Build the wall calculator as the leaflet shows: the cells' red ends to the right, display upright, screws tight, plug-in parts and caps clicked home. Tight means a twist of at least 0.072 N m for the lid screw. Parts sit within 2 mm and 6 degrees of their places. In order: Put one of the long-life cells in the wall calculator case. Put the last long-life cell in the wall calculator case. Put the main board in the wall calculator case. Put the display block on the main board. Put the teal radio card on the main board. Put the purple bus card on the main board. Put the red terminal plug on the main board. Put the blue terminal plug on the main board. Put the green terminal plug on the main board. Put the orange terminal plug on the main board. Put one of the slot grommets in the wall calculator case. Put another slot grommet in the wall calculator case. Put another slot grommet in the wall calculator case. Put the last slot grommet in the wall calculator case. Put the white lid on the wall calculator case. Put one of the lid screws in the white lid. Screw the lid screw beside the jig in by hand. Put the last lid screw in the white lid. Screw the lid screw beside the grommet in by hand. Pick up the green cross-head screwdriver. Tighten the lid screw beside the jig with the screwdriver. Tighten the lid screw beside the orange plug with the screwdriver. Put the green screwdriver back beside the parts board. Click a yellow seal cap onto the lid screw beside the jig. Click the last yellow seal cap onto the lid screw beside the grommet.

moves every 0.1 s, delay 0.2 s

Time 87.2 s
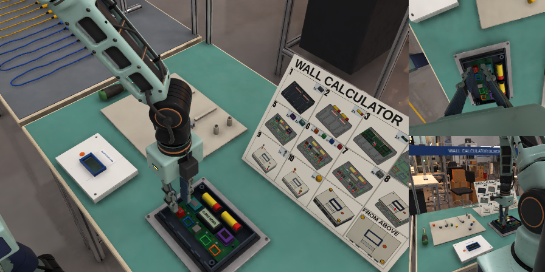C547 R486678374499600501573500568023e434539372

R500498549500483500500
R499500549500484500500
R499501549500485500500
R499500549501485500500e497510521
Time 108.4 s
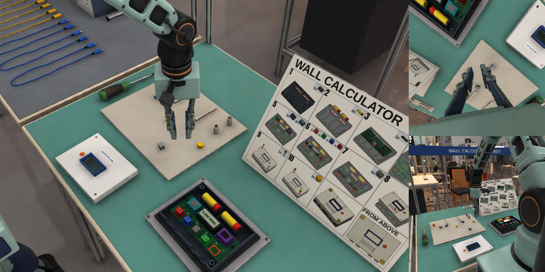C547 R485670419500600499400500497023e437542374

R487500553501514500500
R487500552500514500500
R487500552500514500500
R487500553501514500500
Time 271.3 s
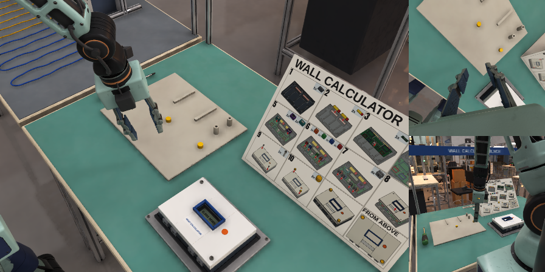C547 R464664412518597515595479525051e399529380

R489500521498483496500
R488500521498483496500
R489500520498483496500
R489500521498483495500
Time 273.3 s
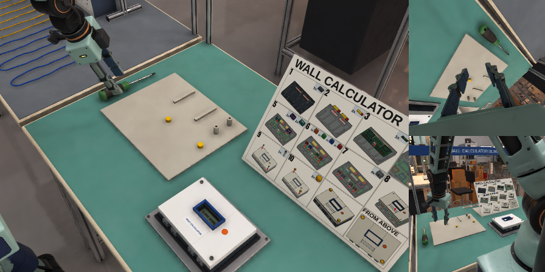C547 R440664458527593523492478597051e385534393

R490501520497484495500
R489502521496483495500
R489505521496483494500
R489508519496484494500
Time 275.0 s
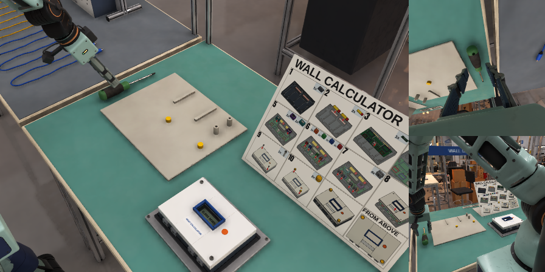C547 R428679479531591527436499577051e378549409

R499517500500499499500
R499522500
R499522500
R500518501
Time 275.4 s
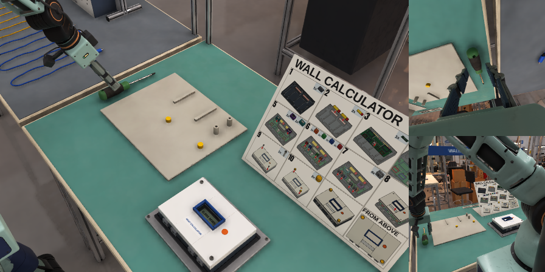C547 R428683479532591527435500576051e378551411

R500512500
R500507499
R500503500
hold
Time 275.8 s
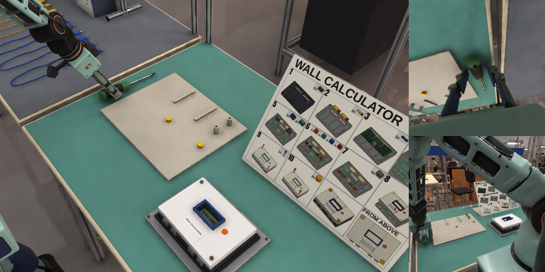C547 R427691479532591527435500576051e377557416

R500500500
R500500499499500500460
R500500499499500500460
R500500500500500500460
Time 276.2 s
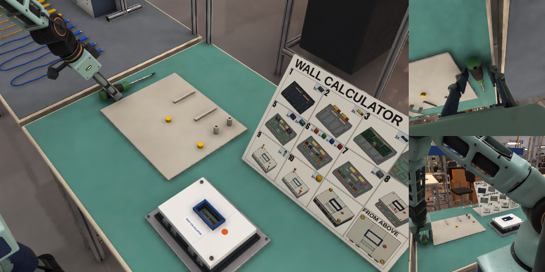C547 R427692480532591527435500576051e377557416

R500500501501500500460
R500500500500500500467
hold
hold
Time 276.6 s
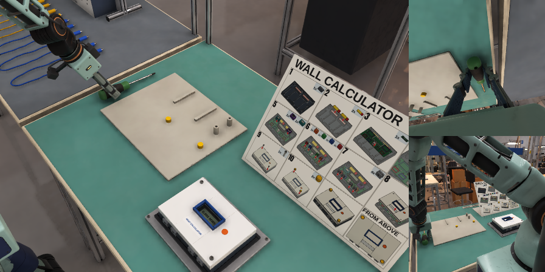C547 R427692479532591527435500576033e377557416

R500500500
hold
hold
R500493500
R500484500
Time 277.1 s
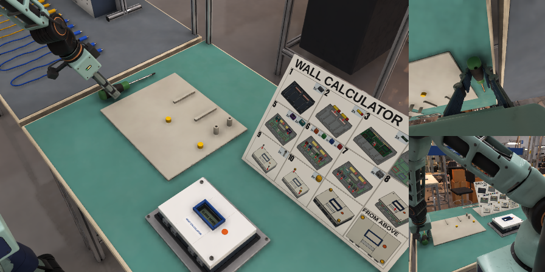C547 R427692479532591527435500576032e377557416

R500470500495496498500
R500460499490492495500
R501455499487490494500
R502454498486490494500
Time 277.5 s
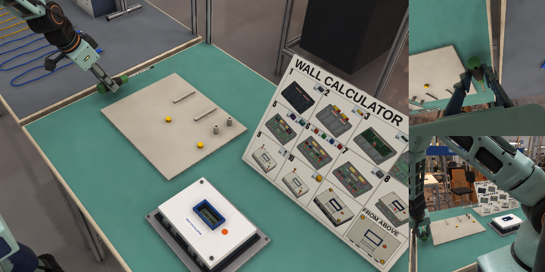C547 R427682479533591524432505573032e377553413

R503454497486490494500
R503453496486489494500e496488488
R505455494486489495500
R506455492486490495500
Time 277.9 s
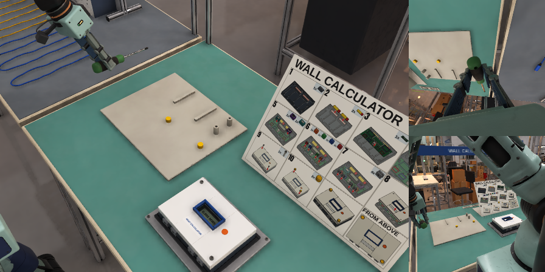C547 R428662478538592511423525558032e376546406

R509456489485490496500
R511458486485490496500
R517464480485490497500
R521473473484490497500
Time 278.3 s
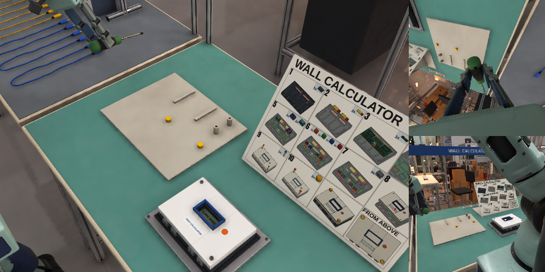C547 R431643474543590498417541538032e377541401

R525485467484490497500
R527494464484490498500
R528499464485490499500
R528500463484491499500
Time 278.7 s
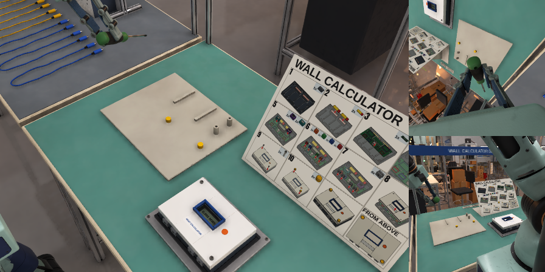C547 R441633461548586484415550514032e380537397

R529500462484491499500
R528500463484491499500
R528500463484491500500e504500499
R528499463483491500500
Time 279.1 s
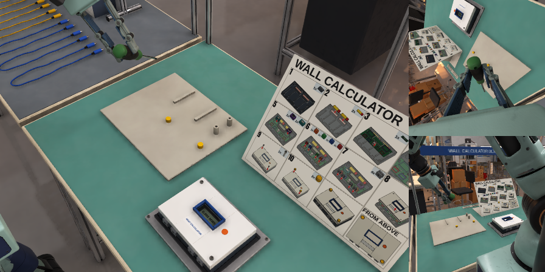C547 R453633446552581472415551490032e384535395

R527499464484492501500
R528499464484492501500
R528500463484492502500
R528500464484493502500
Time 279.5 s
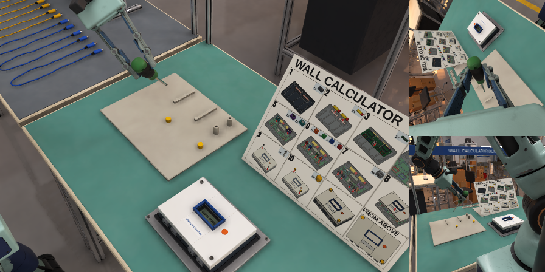C547 R466633429555573460417545467032e387535394

R528499464483493502500
R528499462483493503500
R528499463483493503500
R528499463483494503500
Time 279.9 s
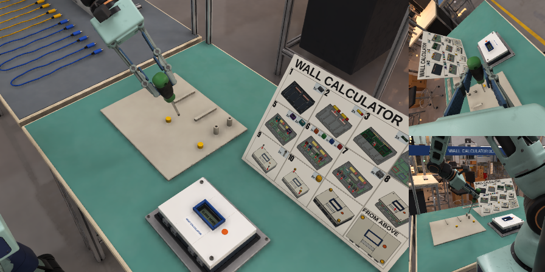C547 R478633414558564449421531448032e392536395

R527501464484494503500
R526503465484494504500
R523508469486495503500e510512513
R519514475489497503500e509515516
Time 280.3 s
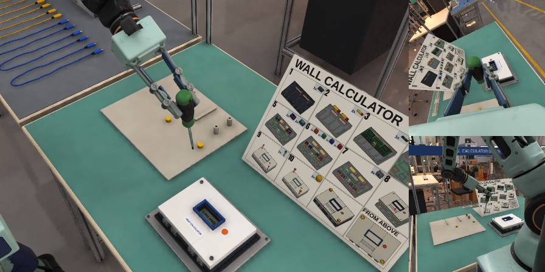C547 R491633397560553440425512435032e397538396

R509515487494498501500e506512513
R502512496498499500500
R499507500
hold
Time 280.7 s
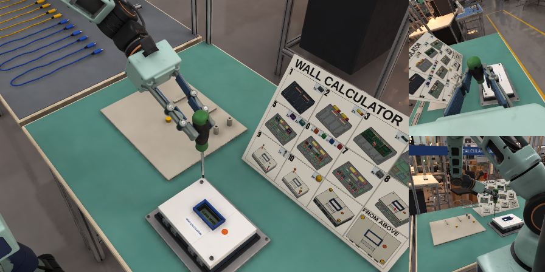C547 R497639388561546436427500431032e401543402

hold
hold
hold
R499500501500498500500
R499500501500496501500
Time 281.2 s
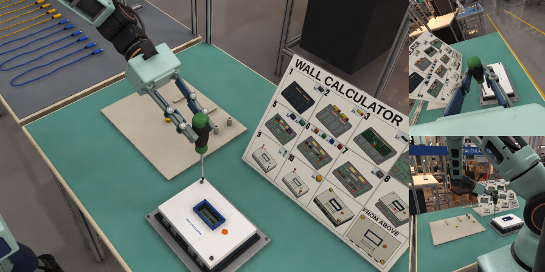C547 R497640389561546436428500431032e401544403

R499501500500493501500
R499501500501491500500
R499501500500490500500
R499501500500491500500
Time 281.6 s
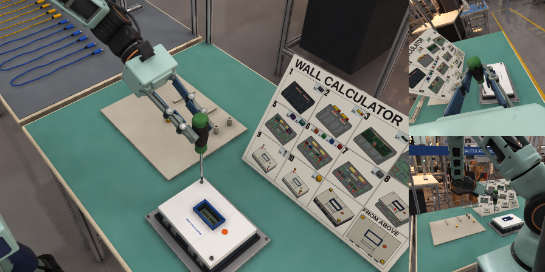C547 R497640389566547441433499425032e400542402

R499501500500493500500
R499501500499495500500
R499503500499497500500
R499505500
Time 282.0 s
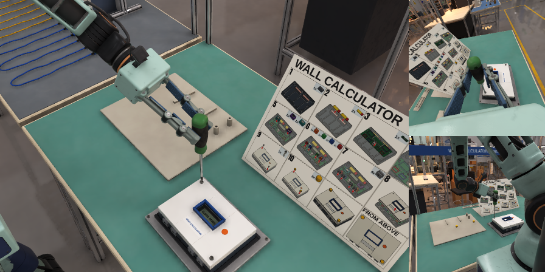C547 R496641389572547450443499418032e396539399

R499505500
R500504501
R500503501500505500500
R501503501500510500500
